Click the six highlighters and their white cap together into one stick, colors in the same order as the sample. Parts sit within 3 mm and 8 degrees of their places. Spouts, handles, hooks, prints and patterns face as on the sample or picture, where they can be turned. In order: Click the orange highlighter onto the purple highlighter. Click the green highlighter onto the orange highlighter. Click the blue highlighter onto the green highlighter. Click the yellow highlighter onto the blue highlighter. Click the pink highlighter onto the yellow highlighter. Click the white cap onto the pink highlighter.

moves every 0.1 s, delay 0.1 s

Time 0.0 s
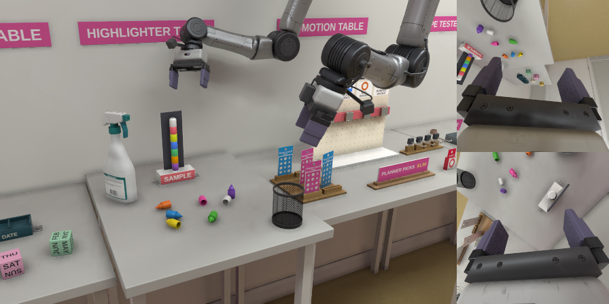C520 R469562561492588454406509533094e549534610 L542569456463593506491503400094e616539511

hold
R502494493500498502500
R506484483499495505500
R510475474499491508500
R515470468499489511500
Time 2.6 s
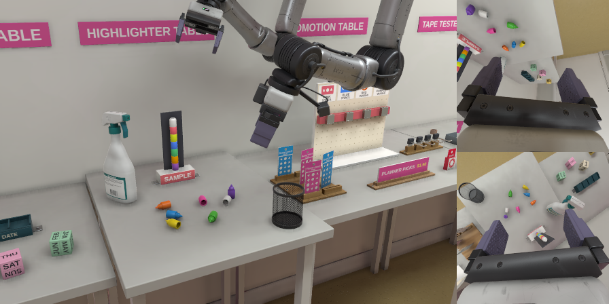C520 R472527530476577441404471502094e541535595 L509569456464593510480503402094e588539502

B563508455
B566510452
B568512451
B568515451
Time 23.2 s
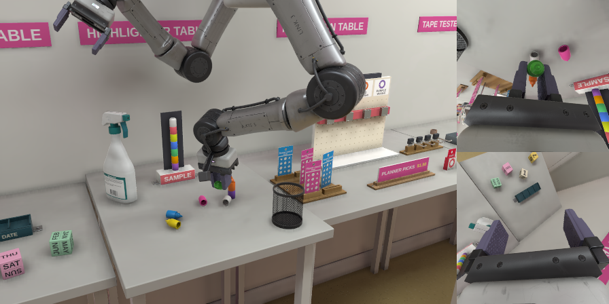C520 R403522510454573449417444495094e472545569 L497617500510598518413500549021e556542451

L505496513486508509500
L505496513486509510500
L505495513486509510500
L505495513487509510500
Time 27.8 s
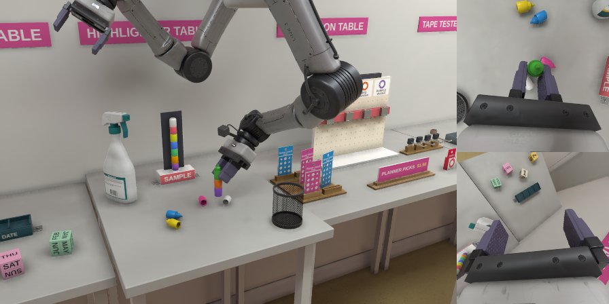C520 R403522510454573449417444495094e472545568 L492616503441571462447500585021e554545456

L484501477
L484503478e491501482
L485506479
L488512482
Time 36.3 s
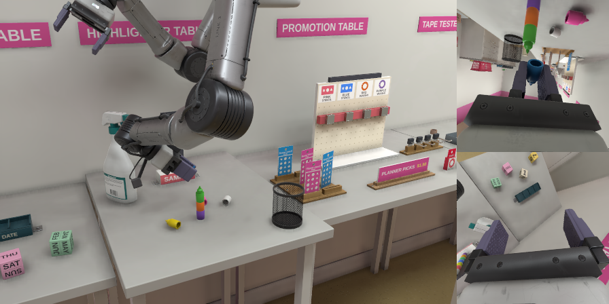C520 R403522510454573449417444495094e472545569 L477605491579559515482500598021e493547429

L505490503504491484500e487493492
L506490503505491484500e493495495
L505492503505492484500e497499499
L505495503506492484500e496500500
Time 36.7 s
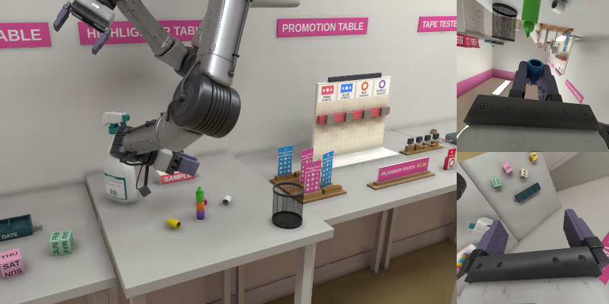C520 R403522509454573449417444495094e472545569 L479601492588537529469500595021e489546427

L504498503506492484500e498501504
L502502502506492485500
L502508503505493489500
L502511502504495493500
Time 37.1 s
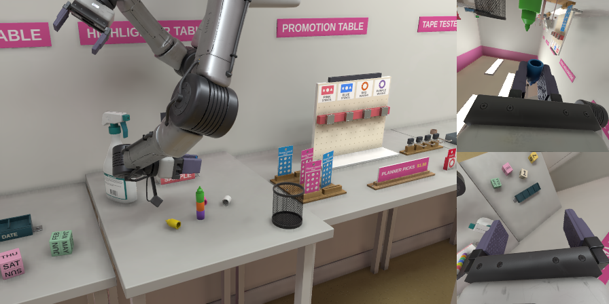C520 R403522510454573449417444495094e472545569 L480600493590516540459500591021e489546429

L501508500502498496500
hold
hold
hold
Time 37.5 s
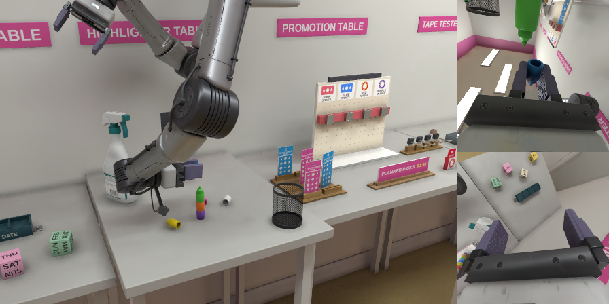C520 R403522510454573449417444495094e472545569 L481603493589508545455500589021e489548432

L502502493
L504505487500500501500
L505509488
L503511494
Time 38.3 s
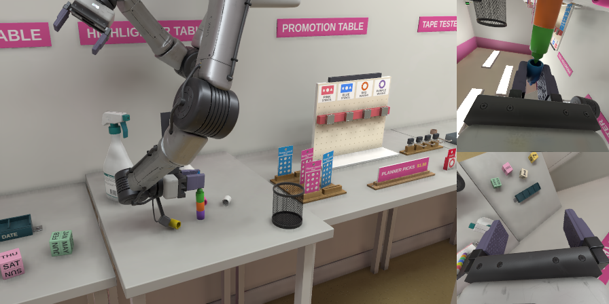C520 R403522510454573449417444495094e472545569 L483609489589509545455500589021e489548433

L500508501
L500506500
L501505500499500501500
L501505499498500501500
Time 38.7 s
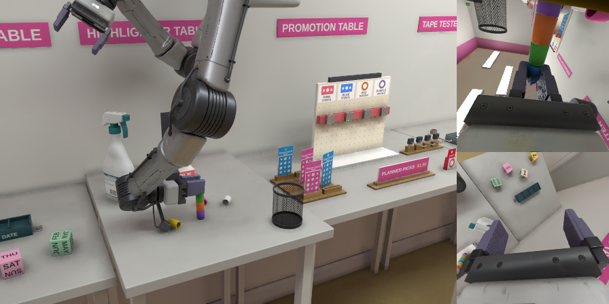C520 R403522510454573449417444495094e472545569 L483613489589509545455500589021e488549436

L501505499
L502505499498500502500
hold
hold
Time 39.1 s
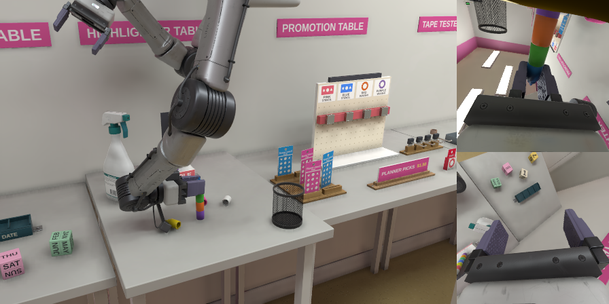C520 R403522510454573449417444495094e472545569 L483613489589509544455500590021e488549436

L500503499499500501500
L500501500500500500510
L500500500500500500509
hold
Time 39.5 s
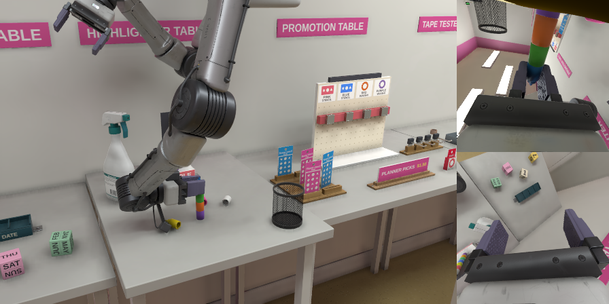C520 R403522510454573449417444495094e472545569 L483613489589508544455500589021e488550436

L500500500
hold
hold
L498499499500500500508
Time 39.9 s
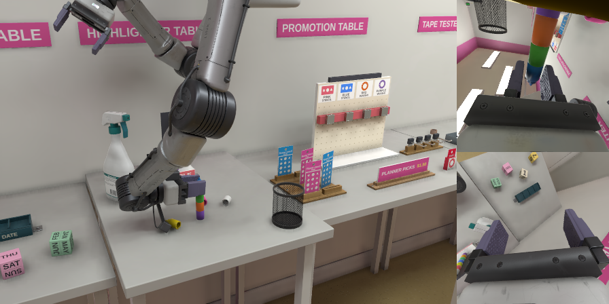C520 R403522510454573449417444495094e472545569 L483613489589509544455500589030e488549436

L487494494499500501500
L477490488498500503500
L476493488496501509500
L484500491494502514500
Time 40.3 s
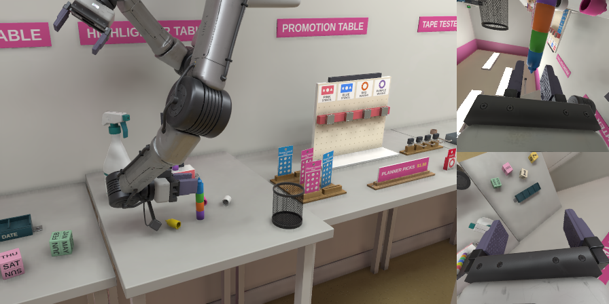C520 R403522510454573449417444495094e472545569 L476610486589513544456500590034e485548434

L491505496492504516500
L494507497492505517500
L494508497493506517500
L494509496493508516500
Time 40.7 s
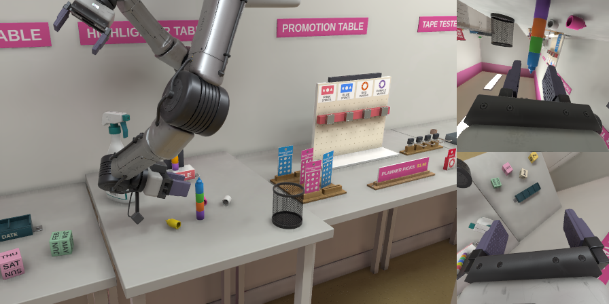C520 R403522510454573449417444495094e472545569 L472613483584542534463500593038e484544427

L494509497494509516500
L493509497495510515500
L493508496496512514500
L493508496497514513500
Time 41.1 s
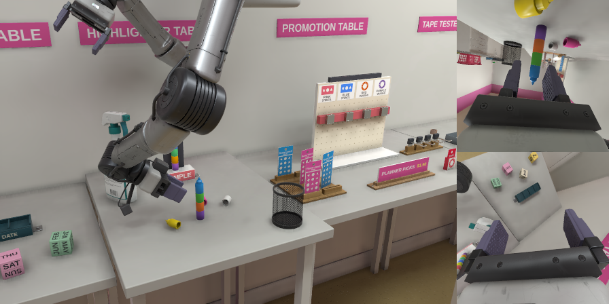C520 R403522510454573449417444495094e472545569 L469616482576562517477500597038e482543426

L494508496498515512500
L494507496499516511500
L494506497500517509500
L494506497500517508500
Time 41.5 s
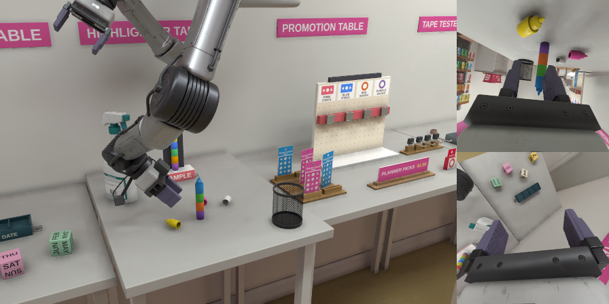C520 R403522510454573449417444495094e472545569 L466620480567574499501500600038e479542426

L494506497500518507500
L495505497501518506500
L495504497501518504500
L496505496501519503500e489498505
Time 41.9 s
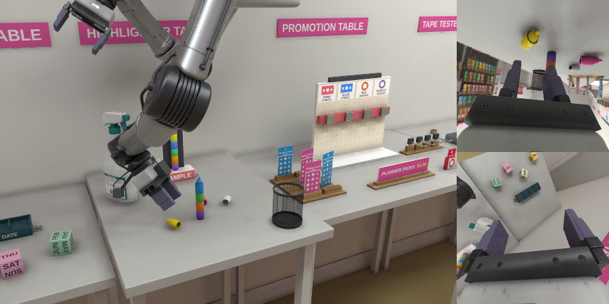C520 R403522510454573449417444495094e472545569 L464622479558580483528500596038e476542428

L497506496501519503500e489498505
L498507496501518502500
L500508497501515501500
L502508498500510501500
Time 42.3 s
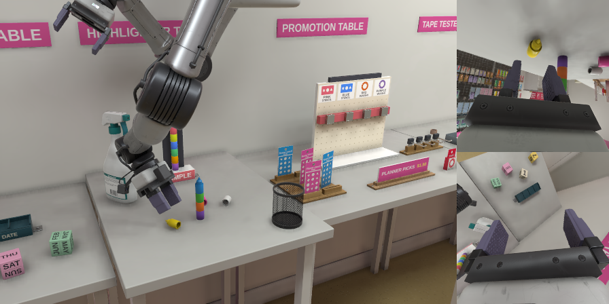C520 R403522510454573449417444495094e472545569 L463624477550582472550500587038e473541430

L502505498500505501500
L501502499
hold
hold
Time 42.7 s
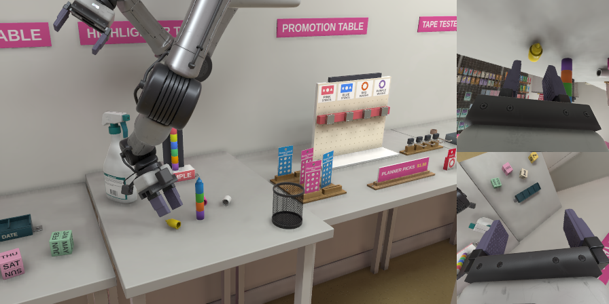C520 R403522510454573449417444495094e472545569 L463626477547582468556500583038e472542431

L503505499500500499500
L505511497
L507515496
L507516496499500500500
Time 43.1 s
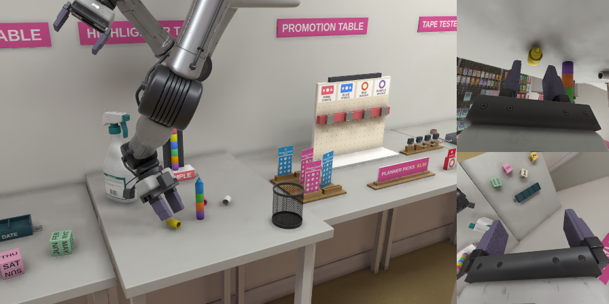C520 R403522510454573449417444495094e472545569 L465630476548582468556500583038e473543433

L506514496
L505510498
L502505498
hold
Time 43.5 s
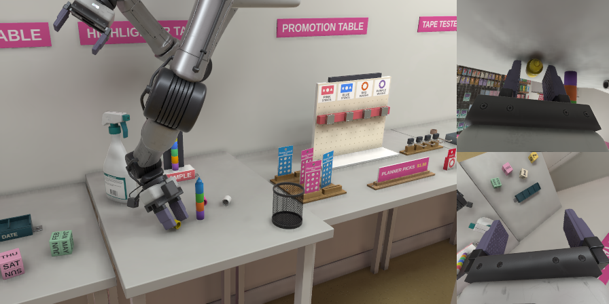C520 R403522510454573449417444495094e472545569 L467635475548582468556500583038e475544434

L500500500
L500500500500500500462
hold
hold
hold
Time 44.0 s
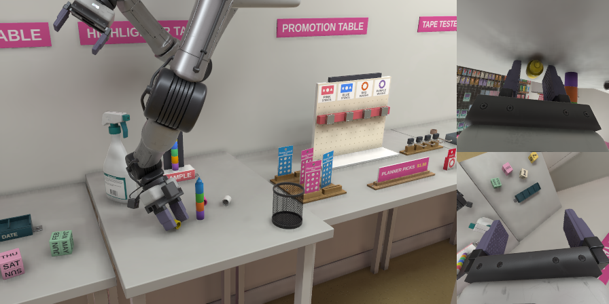C520 R403522510454573449417444495094e472545569 L467635474548582468556500583029e475544434

hold
hold
hold
hold
L500484500
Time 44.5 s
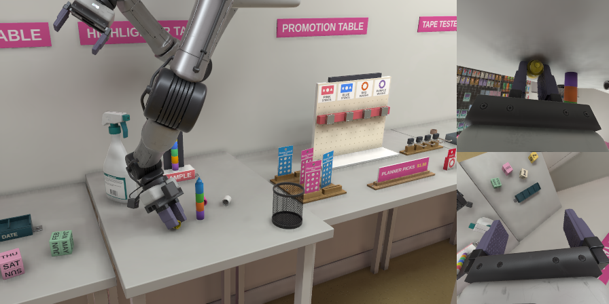C520 R403522510454573449417444495094e472545569 L467635474548582468556500583021e475544434

L500467500501500501500
L501457500503500505500
L503456502506500509500
L505464505509500512500
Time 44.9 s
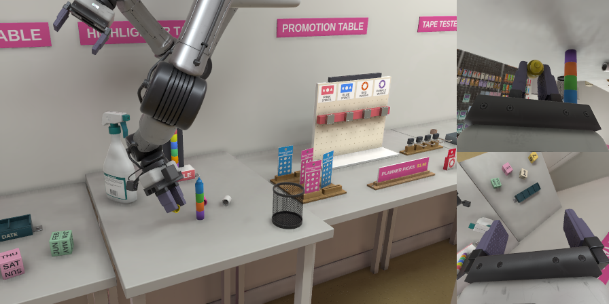C520 R403522510454573449417444495094e472545569 L468618475541587472556500583021e476539422

L506474505510500514500
L507481506511500516500
L507485506511500516500
L507486507511500516500
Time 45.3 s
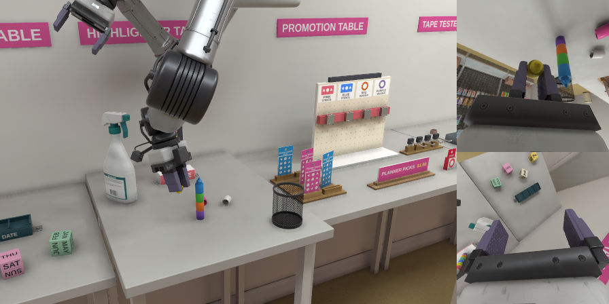C520 R403522510454573449417444495094e472545569 L470609477521597486556500583021e482533411

L507487507511500516500e514489482
L507488507511500516500
L507488506511500516500
L508489506511500516500
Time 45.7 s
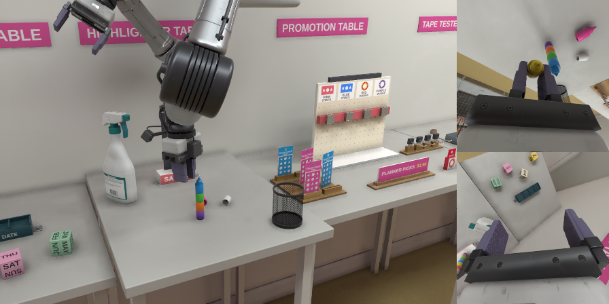C520 R403522510454573449417444495094e472545569 L473604480497600502556500583021e489529404

L507489507511500516500
L507488507511500516500
L507488506511500516500
L507489506510500517500
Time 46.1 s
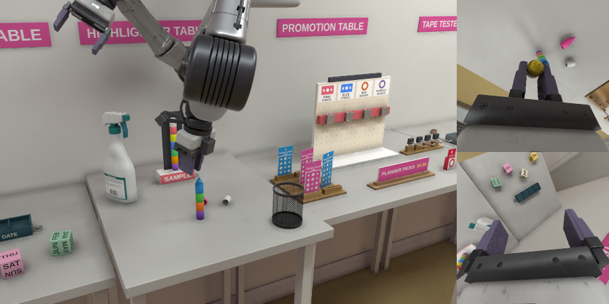C520 R403522510454573449417444495094e472545569 L476599483474595518556499583021e499526399

L506490506510500517500
L506492506511500516500
L506494505511500516500
L506497505511500517500e521499499
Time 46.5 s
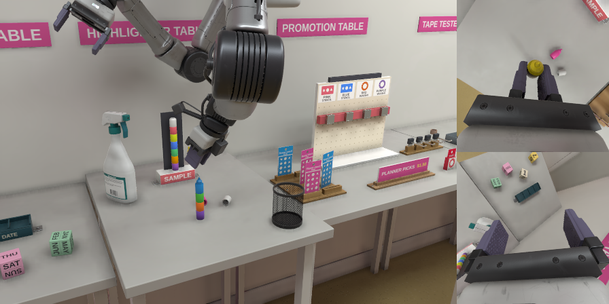C520 R403522510454573449417444495094e472545569 L479595486452581532556500583021e509524397

L505501506511500517500
L504508505510500515500
L503515504509500514500
L502520502506500510500
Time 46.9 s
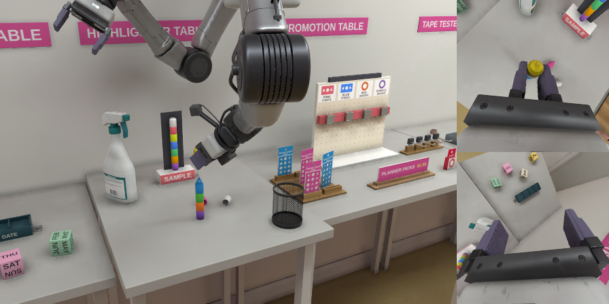C520 R403522510454573449417444495094e472545568 L481598488435563543556500583021e517526399

L501520501504500506500
L500513500
hold
hold
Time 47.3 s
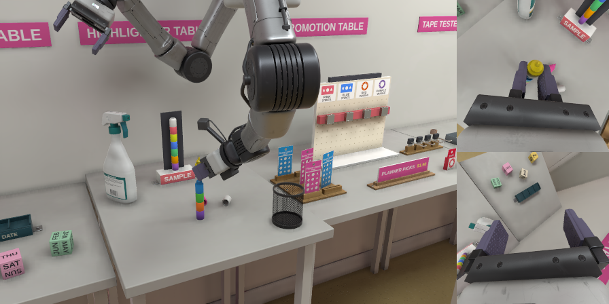C520 R403522510454573449417444495094e472545568 L481604488432558546556500583021e520529402

hold
hold
hold
L499499500
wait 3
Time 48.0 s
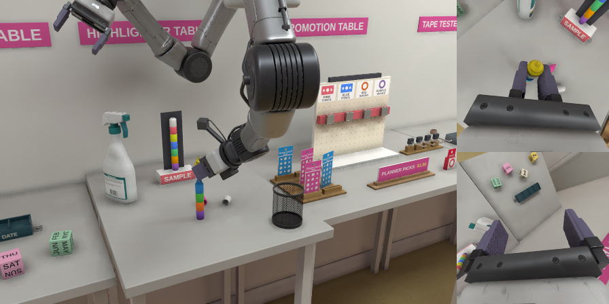C520 R403522510454573449417444495094e472545568 L481604488432558545556500583021e520528402

L499504499
L499508499
L500510500499500500500
L500512500
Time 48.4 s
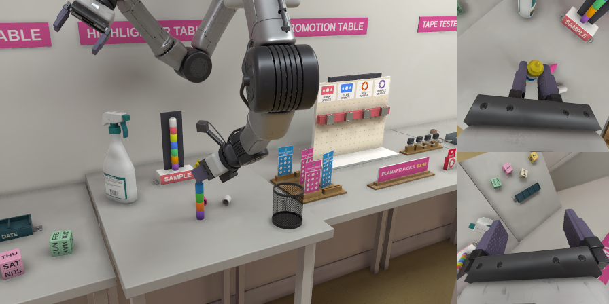C520 R403522510454573449417444495094e472545568 L481606488432558545556500583021e520530403

L500512500
L500510500
L500507500
L500506500
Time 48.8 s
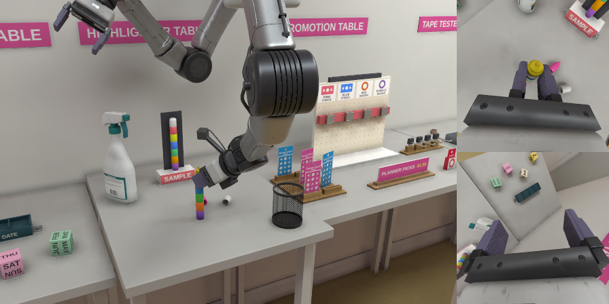C520 R403522510454573449417444495094e472545568 L481611488432558545556500583021e520532405

L500505500500500499500
L501506499500500498500
hold
hold
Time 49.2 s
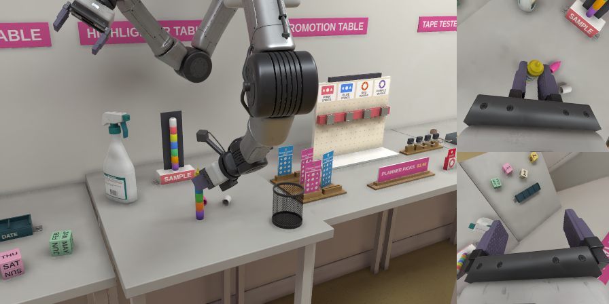C520 R403522509454573449417444495094e472545568 L481611488432558546556499583021e520532405

hold
L501503500499500499500
L500501500499500500510
L500500500499500500509
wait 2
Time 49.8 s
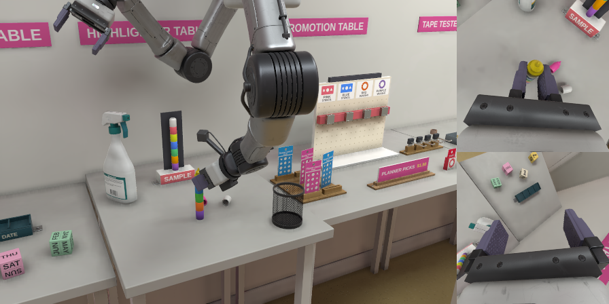C520 R403522510454573449417444495094e472545568 L481611488432558545555500583021e520532405

hold
hold
L501498499500500500508
L504485497e498491491
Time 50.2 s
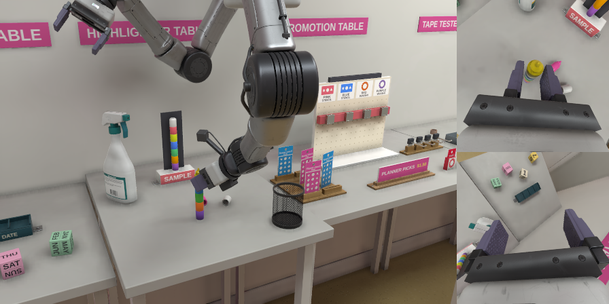C520 R403522510454573449417444495094e472545568 L481611488432558545556500583030e520532405

L508470495
L511459493499501498500
L513454494498502496500
L510459498495504493500
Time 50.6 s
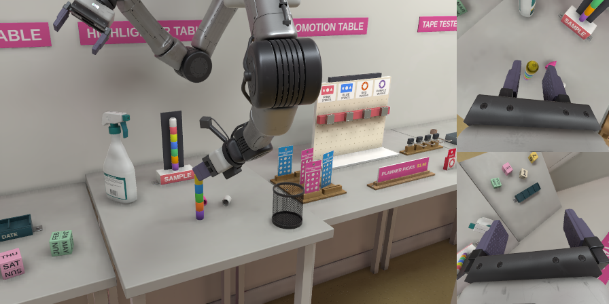C520 R403522510454573449417444495094e472545569 L485598485434560545556500583038e520522396

L505469504492506490500
L501482510491508488500e479497495
L499493512490508487500e476506502
L498500513489508487500e476512508
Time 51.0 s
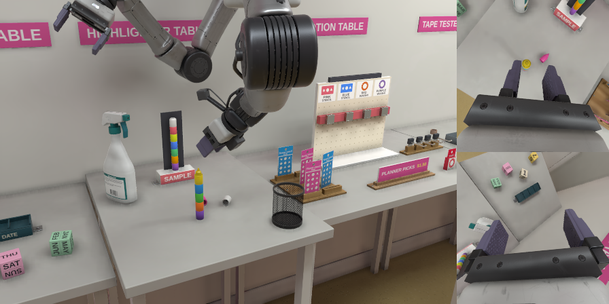C520 R403522510454573449417444495094e472545568 L487586487448574542564500577038e512520393

L498504514489508487500
L498506514488509487500
L498507514488509488500
L498508513487508488500
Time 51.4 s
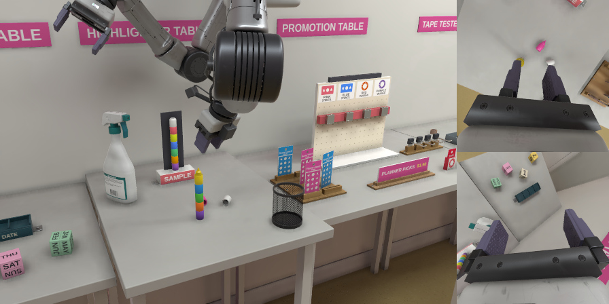C520 R403522510454573449417444495094e472545569 L486588493469589533573500568038e503527400

L498509513487508488500
L497509513487508489500
L497510512486508490500
L498510512486508490500
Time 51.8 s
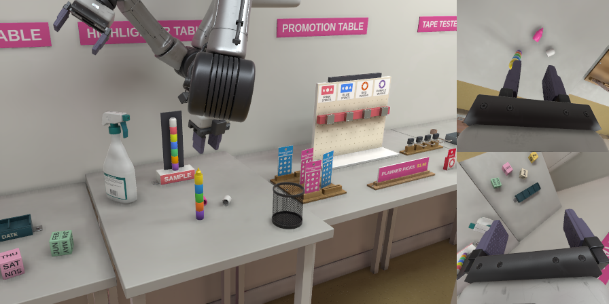C520 R403522510454573449417444495094e472545569 L485592499487598518581500559038e493537411

L497509513486508490500
L497509512485508491500
L497510512485508492500
L497512511485508492500
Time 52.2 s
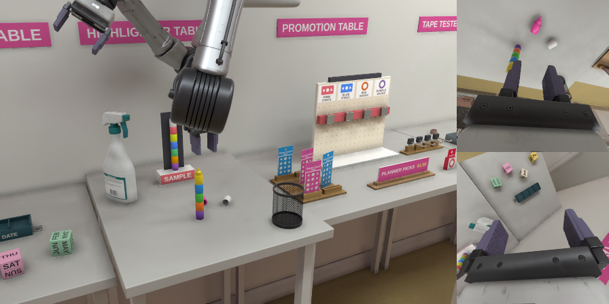C520 R403522510454573449417444495094e472545569 L484596504502600496588500548038e486544426

L496513511485508492500
L496515510484508493500
L496517510484508494500
L497522508484508494500
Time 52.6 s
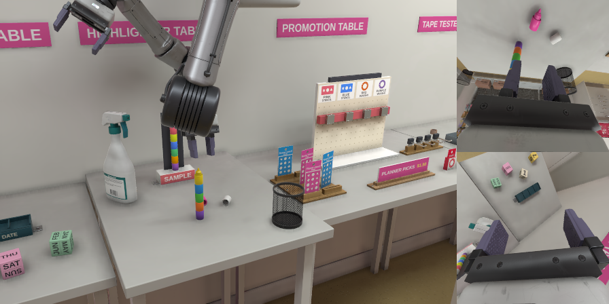C520 R403522510454573449417444495094e472545569 L482601508510596476592500539038e481548438

L497527507484508494500
L498537504485507495500
L499543501487507496500e496505536
L500539498491505498500
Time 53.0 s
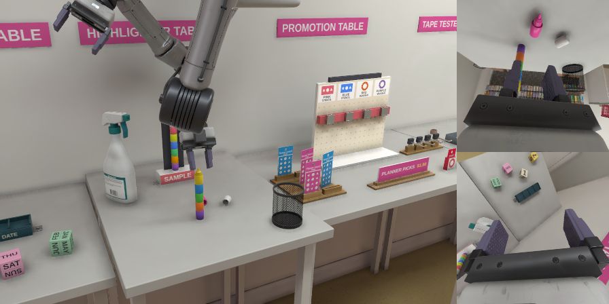C520 R403522510454573449417444495094e472545568 L481613511514587452596500528038e478552454

L499529497496502499500
L500516498
hold
L500500500500500501500
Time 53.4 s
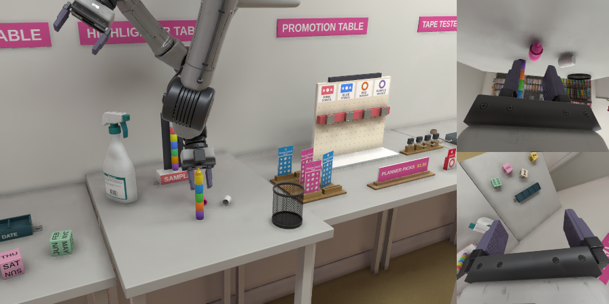C520 R403522510454573449417444495094e472545569 L481626510514582444597499523038e479553463

hold
L501501499
L501505497
L502510494
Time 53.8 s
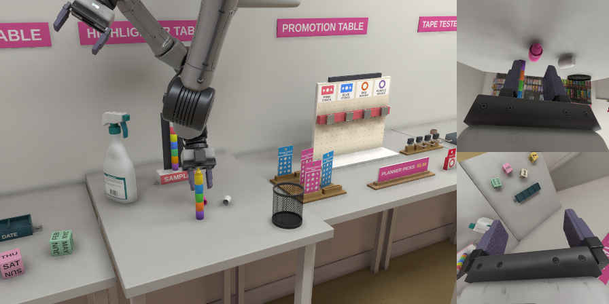C520 R403522510454573449417444495094e472545569 L481626510513582444597500523038e479553463

L502514493
L502516492
L502514494
L502510495
